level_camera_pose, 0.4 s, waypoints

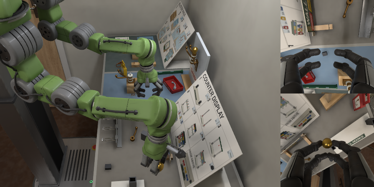R 51 698 399, 0 100 0, -53 0 -85, 21, tips 18 -18 146, 18 19 146, -18 6 142, -18 -6 142. L 42 764 798, 9 100 -4, -100 9 4, 32, tips 18 24 130, 18 -24 131, -18 -24 130, -18 24 131. Base. Camera 887, 0 69 73, 100 0 0
R513674350500600500447500415021t500500500i500500500m500500500r500500500 L511691450509600496400509504032t500500500i500500500m500500500r500500500 B500500500

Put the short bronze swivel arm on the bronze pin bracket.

R513674350500600500447500415006t500518493i500476489m500491495r500509495 L495697420501600498404501528032m500501500
